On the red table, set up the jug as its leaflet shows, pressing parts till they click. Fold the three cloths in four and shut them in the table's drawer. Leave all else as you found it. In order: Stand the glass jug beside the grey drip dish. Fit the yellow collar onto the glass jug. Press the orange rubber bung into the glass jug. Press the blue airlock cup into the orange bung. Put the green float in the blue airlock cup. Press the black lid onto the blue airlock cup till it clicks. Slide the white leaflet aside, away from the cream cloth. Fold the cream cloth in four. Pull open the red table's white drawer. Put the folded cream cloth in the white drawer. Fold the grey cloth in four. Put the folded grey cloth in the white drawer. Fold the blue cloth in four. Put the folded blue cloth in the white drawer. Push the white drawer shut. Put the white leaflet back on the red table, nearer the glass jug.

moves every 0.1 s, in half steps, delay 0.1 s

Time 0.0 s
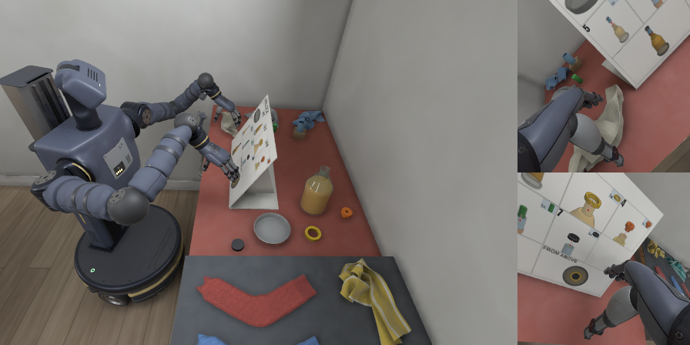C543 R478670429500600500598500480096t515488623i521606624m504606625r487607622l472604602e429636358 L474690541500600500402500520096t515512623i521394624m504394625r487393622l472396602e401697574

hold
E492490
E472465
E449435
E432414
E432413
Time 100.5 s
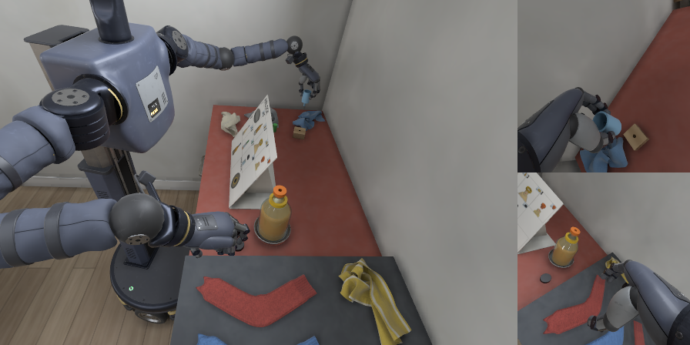C543 R489628329510599508590488543073t515503624i524590626m506591625r490540566l479540559e387581293 L568641538500600500409500541027t515476624i524434626m506434625r490458556l478458551e470613549

R523530512506484494500 L487448467e501480508
R523532512506484494500 L487450463500502502500
R523532512505484492500 L485450459
R521532514505484492500 L482452451498502500500
R519532515505486492500 L482456447
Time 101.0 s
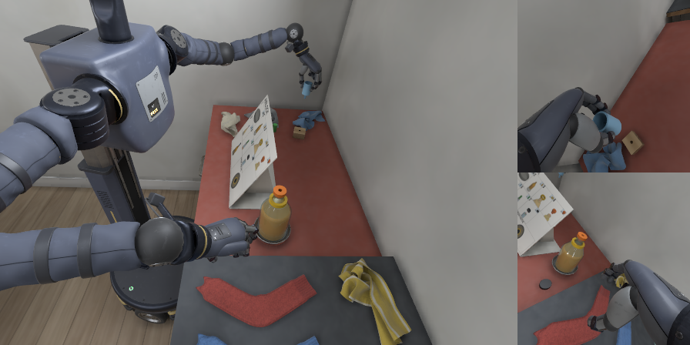C543 R496636333515598515581479554073t515503624i524590626m506591625r490540566l479540559e394582291 L564627529500600500409500542027t515476624i524434626m506434625r490458556l478458551e471609550

R519530515505486492500 L480458443500502500500
R521530514505484492500 L480462441
R521532514506484494500 L479466437500502500500
R519530515506486494500 L481470433498504500500i497520493r500499500
R517530515503486492500 L481474433
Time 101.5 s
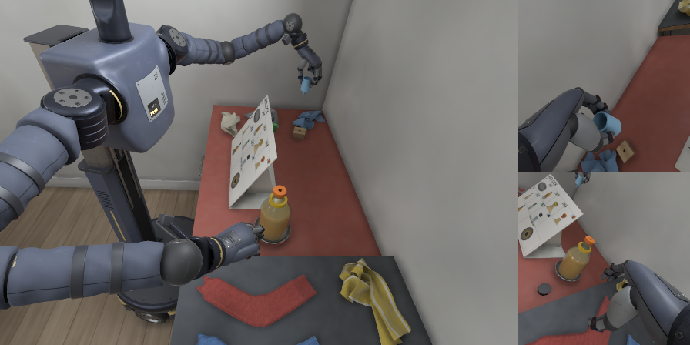C543 R501645337519596523571471564073t515503624i524590626m506591625r490540566l479540559e404584289 L559617513500600501410500543027t515476624i524434626m506434625r490458556l478458551e473607549

R515530515503486492500 L479478433
R515528513506486494500 L477482432500502500500
R515526511506486494500 L478486427
R515526513504488494500 L480488427500502502500
R513524513504490494500 L480492427
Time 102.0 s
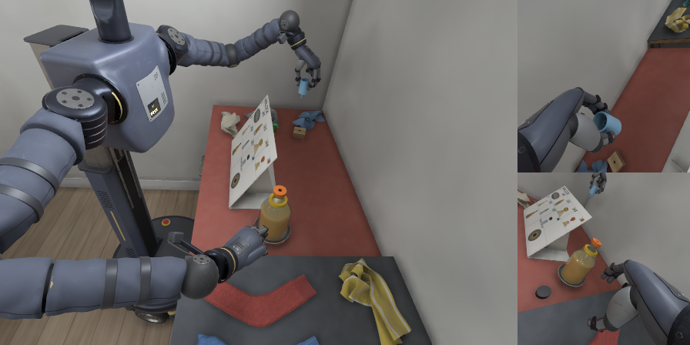C543 R506652341521593530559463572073t515503624i524590626m506591625r490540566l479540559e412588289 L553611494501600500411500545027t515476624i524434625m506434625r490457556l478458551e479608544

R513522511504490496500 L480494427500502500500
R511520509504490496500 L478496425500504500500
R509518509502492496500 L480498425
R507516508502492496500 L480500423498502500500
R504508506 L480500423498502500500
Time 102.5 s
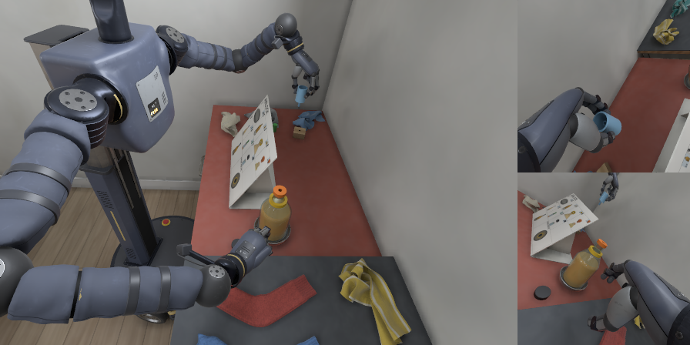C543 R509658344523591535551459575073t515503624i524590626m506591625r490540566l479540559e419593290 L548610474500600501412500547027t515476624i524434625m506434625r490457556l478458551e488610535

R502502502 L480500423
L480500423500502500500
L482498423500502500500
L482498423500502500500e532494451
L482498423500504500500e531480462
